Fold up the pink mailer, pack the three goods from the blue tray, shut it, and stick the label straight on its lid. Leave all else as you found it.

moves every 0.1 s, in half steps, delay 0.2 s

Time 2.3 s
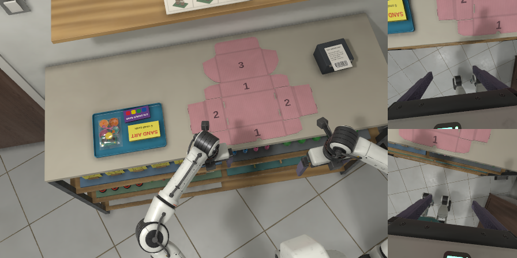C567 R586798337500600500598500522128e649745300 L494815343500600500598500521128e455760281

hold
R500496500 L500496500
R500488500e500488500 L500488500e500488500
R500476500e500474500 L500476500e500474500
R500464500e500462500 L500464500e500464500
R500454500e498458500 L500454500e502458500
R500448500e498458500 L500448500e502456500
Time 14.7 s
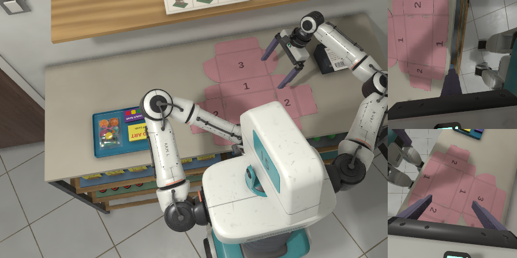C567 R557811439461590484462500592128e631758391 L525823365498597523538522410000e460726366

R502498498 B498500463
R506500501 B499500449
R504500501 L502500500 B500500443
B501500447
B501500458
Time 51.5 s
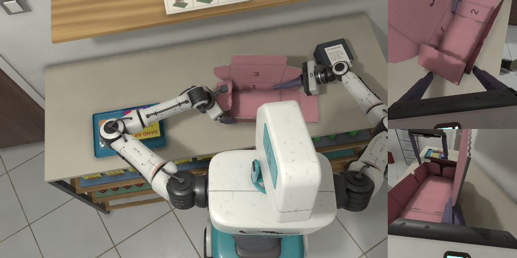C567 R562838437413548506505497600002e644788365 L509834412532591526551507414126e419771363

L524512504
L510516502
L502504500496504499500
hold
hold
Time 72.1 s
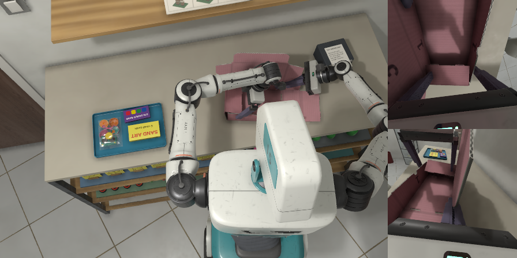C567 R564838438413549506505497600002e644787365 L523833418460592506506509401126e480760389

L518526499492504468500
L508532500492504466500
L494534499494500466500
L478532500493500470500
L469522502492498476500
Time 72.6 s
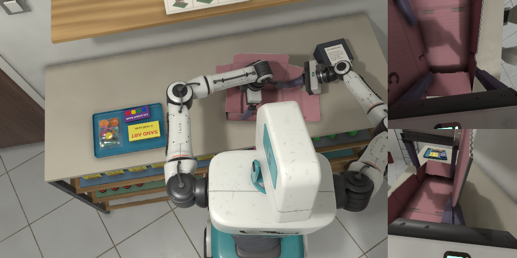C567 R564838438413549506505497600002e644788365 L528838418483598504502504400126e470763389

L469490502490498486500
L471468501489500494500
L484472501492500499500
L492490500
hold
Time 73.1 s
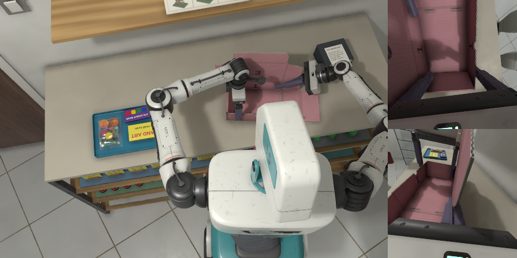C567 R563838438413549506505498600002e644788365 L522838418501600497501497400126e455766386

hold
L495490503486496501500
L495480503473496501500
L497476504469496500500
L497476504474496499500
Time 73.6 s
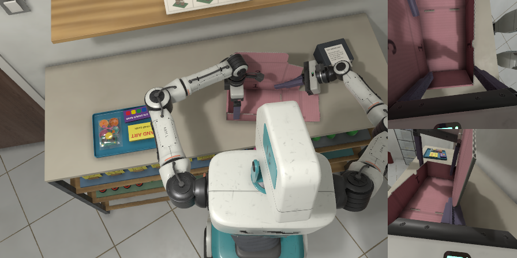C567 R563838438413549506506498600002e644788365 L521836418501600492502492400126e456765386

L497484504484496499500
hold
hold
L498502502500498502462
hold
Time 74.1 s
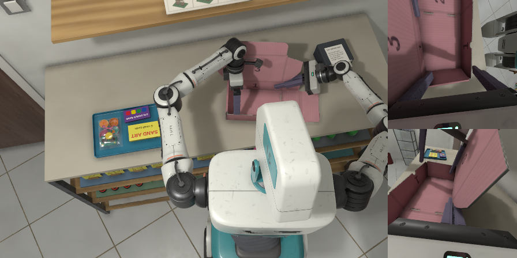C567 R563838439413549506506498600002e644788365 L521831419502596474503474404126e462765388

hold
hold
hold
hold
L500502500500498502500
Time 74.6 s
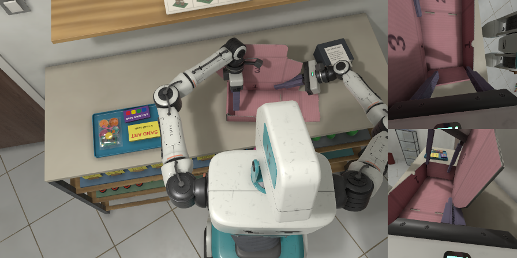C567 R563838438413549505504499600002e644788365 L521831419502597474504474403088e462765388

L503512505512490502500e486492497
L506522509526484503500
L506530511532486504500
L506532513533488506500
L506528513533492506500
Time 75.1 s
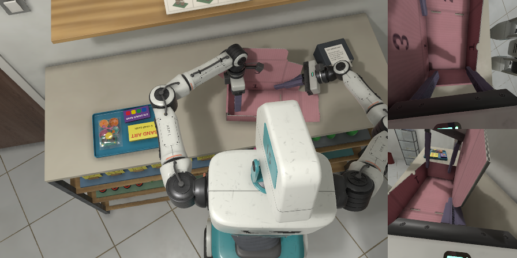C567 R563838438413549505505498600002e644787365 L522834420502599487511487401088e459764387

L506524511535496507500
L502520511535498507500
L500516508533502508500
L497512507525512509500
L493508505515522507500
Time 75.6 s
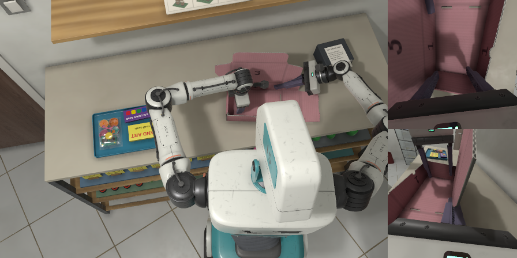C567 R563838438413549505505498600002e644787365 L523840423496598521516522404088e455764386

L483504503506526503500
L475502501500526500500
L467500502500520498500
L461500503500512500500e457492482
L473500501e474492489
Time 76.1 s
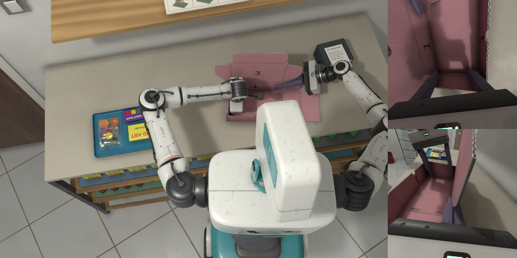C567 R563838438413549505505498600002e644787365 L519842424499595532495532405088e449764384

L482504499e491494496
hold
hold
L498492502512504502500
L507480505524506501500
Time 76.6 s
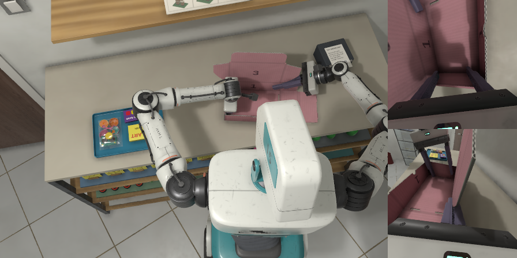C567 R561838438413548506505498600002e644788365 L516841424501594533493533406087e444762382

L508468510529506499500
L504462513527502499500
L498466510523494498500
L493476505515486497500
L485492503506478499500
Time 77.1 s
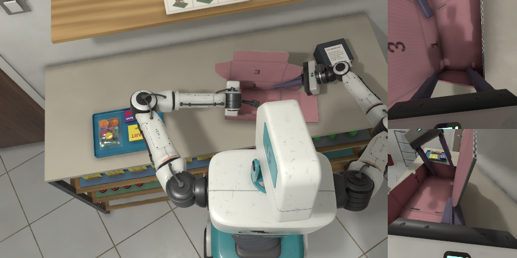C567 R562838438412547506506498600002e644788365 L518834426503585552493552415088e443761382

L479506502500474502500
L479522502498482502500
L480536500
L482544501
L484548499
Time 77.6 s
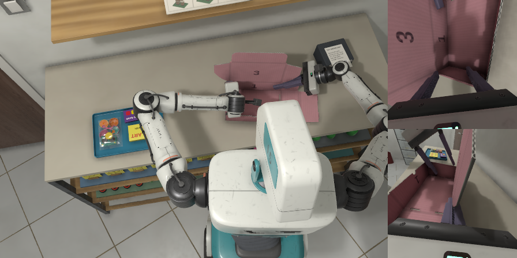C567 R562838438413549506505498600002e644787365 L516834427496583556508556418088e445763383

L484548499493498507500
hold
hold
hold
hold
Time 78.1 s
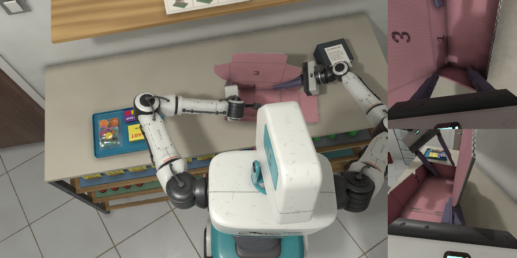C567 R562838438413549506506497600002e644788365 L515836427496579561507561421090e445765382

hold
hold
hold
L480542498484492511490
L476540498483486517490e536500515
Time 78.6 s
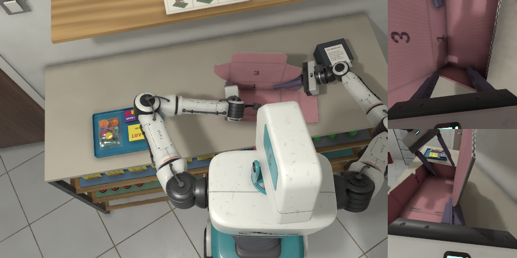C567 R562838438413549506506497600002e644788365 L515836427496579561507561421090e445766382

L476540498483488515490
hold
hold
L477544492482498509488
hold
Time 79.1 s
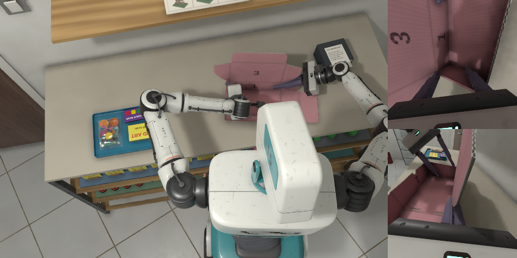C567 R562838438413549506506498600002e644788365 L515836428489579560508561421082e450765385

hold
hold
hold
L500518490478510500505
L524490492473522491490
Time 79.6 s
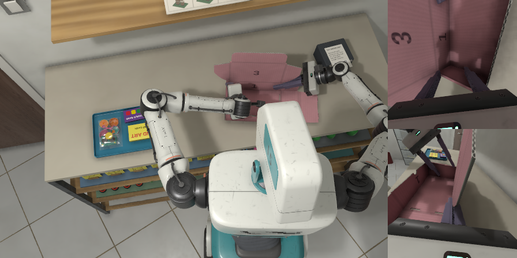C567 R562838438413549506506498600002e644788365 L515835429488579561509562422075e450764385

L537466489466528483487
L540448483464528477474
L535444476464526475500
L529456465464522473500
L524482450463516469500
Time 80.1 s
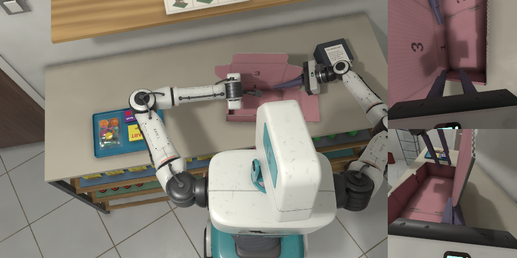C567 R563838438413548505504498600002e643788365 L522827425511591540500541409040e443760382

L520508435464510467500
L518518428464506467500e460532472
L517522430465506469500
L523534445474504475500
L532552461481502482500
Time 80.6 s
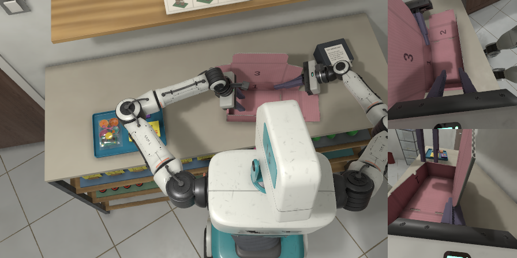C567 R563838438413549505504498600002e644788365 L528825410541591506496509400040e433763376

L541568479
L544574492496502497460
L529550497500500500500
hold
hold
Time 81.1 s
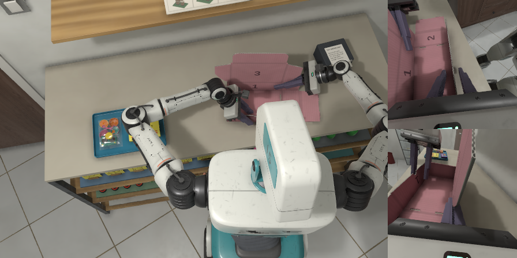C567 R563838438413549505504498600002e644788365 L537840402551586494494497400040e434775375

hold
L500502502
hold
hold
R502506500500500500540
R502506500500500500540
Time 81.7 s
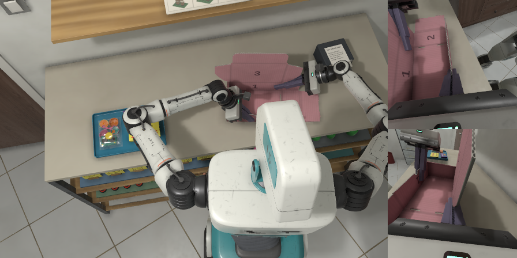C567 R563838438413549505504498600002e644788365 L538841402551586496495498400003e435776375

R502506500500500500540
R502506500500500500540
R500500502500500500530
hold
hold
hold
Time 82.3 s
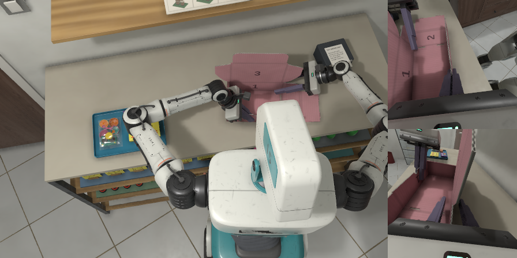C567 R563838438413549505504498600042e644788365 L538841402551586496495498400003e435776375

hold
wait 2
R540500491501500484500
R581500481500500469500
R598498478499500463500
R586498474497500463500e540448481
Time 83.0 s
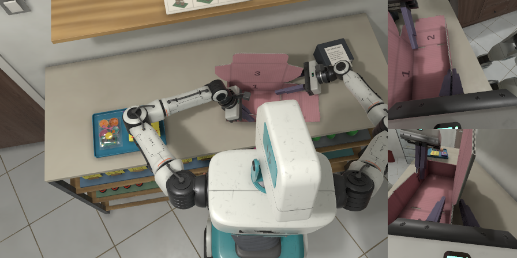C567 R566839437415553505504498600045e646786364 L538841402551586495494498400003e435776375

R540498461498500477500e538460473
R492502446
R462504444
R444502451499500504500
R430500471500506522500
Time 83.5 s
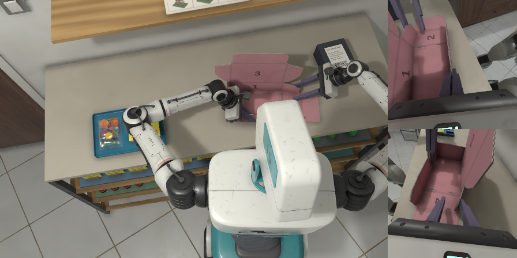C567 R581838427431572505505497600045e657776356 L538841402551586495494498400003e435776375

R429500491502512541500
R435500510504520542500
R445500524503524529500e494534491
R464498542503524517500e491514504
R482498552501522506500e488506512
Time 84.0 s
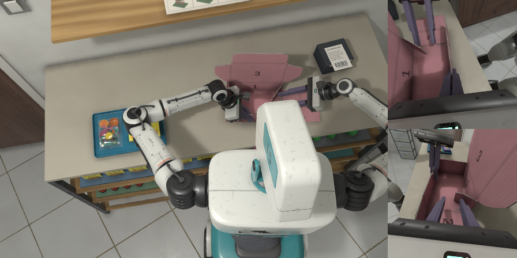C567 R564838422417554513514498599045e658783351 L538841402551586495495498400003e435776375

R495498538500514500500
R504500511500504498500
R527500475500490490500
R553502447496480479500
R579502446495472464500
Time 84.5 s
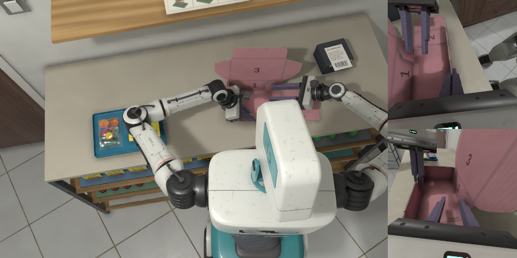C567 R559838430416548526529498596044e656785352 L538841403551586496495498400003e435776375

R600502458492470454500
R615498463493478464500e523450486
R615496452494486480500
R592496434
R560498418
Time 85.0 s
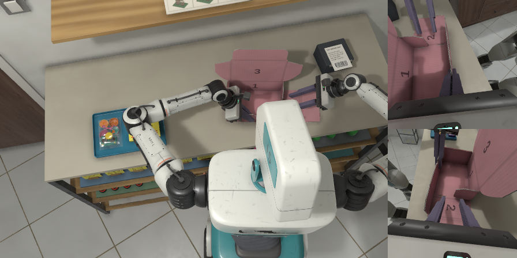C567 R581838418431572506507498600045e663774349 L538841402551586496495498400003e435776375

R531502402498498498500
R505500399
R477500414
R456500441
R443502477
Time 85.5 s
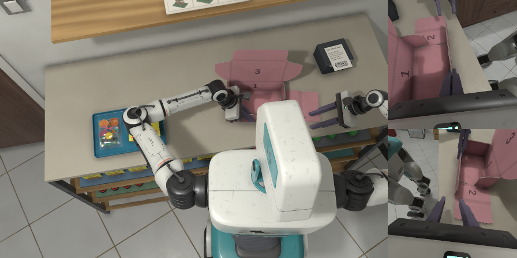C567 R595837394433574503504499600045e672767327 L538841402551586496495498400003e435776375

R441502511
R453500544e480516563
R467498569
R463498568
R449500555
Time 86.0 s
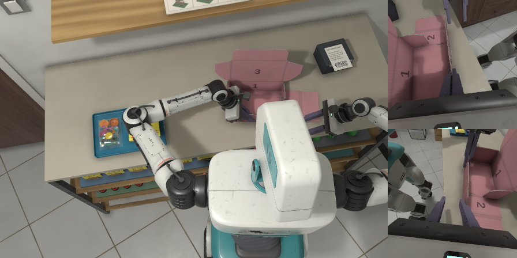C567 R581837391433574503504500600045e671769332 L538841402551586496495498400003e435776375

R436500535
R434498516
R440498495
R450500476
R465500461e502494500
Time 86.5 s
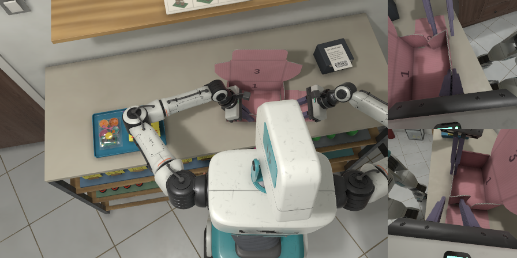C567 R567837404433575502504500600045e663773348 L537841402551586496495498400003e435776375

R477500451
R488500465
R498500487
R522502523
R550502550
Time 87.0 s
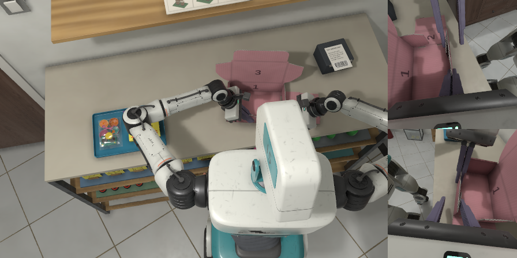C567 R559837396434575504505499600046e663773349 L537841401551586494492497400003e435776375

R579500547
R587500525
R557500509
R520500504
hold
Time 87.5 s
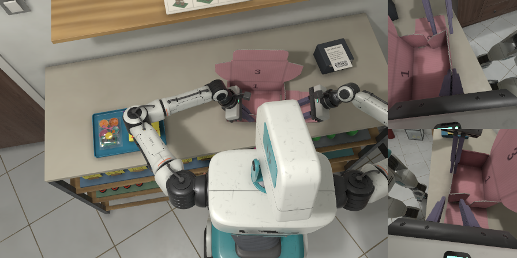C567 R574837404433574503504500600045e665772345 L538841402551586495494498400003e435776375

hold
hold
hold
hold
R543486529501502496540
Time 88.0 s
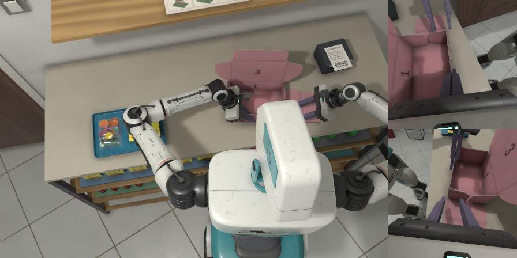C567 R576837404433574503504500600045e666772344 L538841402551586495494498400003e435776375

R587472555500502492540
R607472557498500491540e501478504
R607482547500500492531 L500500500
R613500525 L498496500499500494500
R611522507 L498492500498500489500
